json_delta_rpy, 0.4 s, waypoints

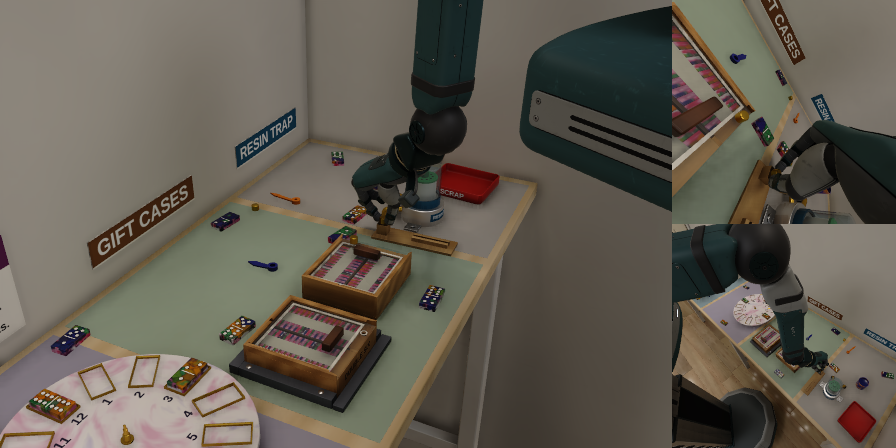R 575 -32 36, 12 -32 -94, 93 36 0, 0, tips 15 37 124, 16 58 126, 7 44 68. Base. Camera -210 597 599, 72 -49 -50, -57 -82 0

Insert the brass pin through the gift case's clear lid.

{"arm": {"position": {"x": -4.1, "y": 2.8, "z": 30.0}, "rotation": {"roll": 0.1, "pitch": 0.0, "yaw": 0.1}, "thumb": {"thumb_x": 1.1, "thumb_y": 13.0, "thumb_z": -4.2}, "index": {"index_x": 1.9, "index_y": -13.6, "index_z": -4.8}, "middle": {"middle_x": 0.0, "middle_y": 0.1, "middle_z": -4.7}}, "base": {"forward": 0.2, "left": 0.0, "turn_left": 0.0}}
